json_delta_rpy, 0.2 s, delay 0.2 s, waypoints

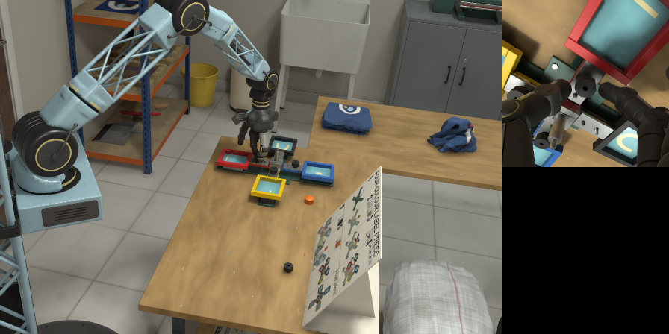R 777 219 78, 0 -4 -100, 6 100 -4, 32, tips 0 -29 175, 30 100 173, 0 26 177, -30 103 173. Base. Camera -27 -1409 1117, 37 77 -52, 92 -39 7

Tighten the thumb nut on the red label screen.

{"arm": {"position": {"x": -0.5, "y": -1.3, "z": -1.3}, "rotation": {"roll": 0.1, "pitch": 0.3, "yaw": 46.4}, "thumb": {"thumb_x": 0.0, "thumb_y": -0.6, "thumb_z": -0.3}, "index": {"index_x": 0.0, "index_y": 22.5, "index_z": -14.4}, "middle": {"middle_x": 0.0, "middle_y": -0.3, "middle_z": 0.0}, "ring": {"ring_x": 0.0, "ring_y": 21.3, "ring_z": -14.9}}}
